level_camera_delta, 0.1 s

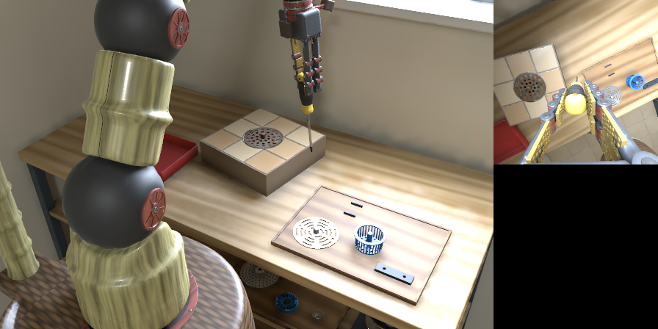R 124 563 1133, 13 99 -5, 55 -11 -83, 31. Base. Camera 849, -2 57 82, 100 3 0

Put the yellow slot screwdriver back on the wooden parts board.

R546500447496536483491 B500500500
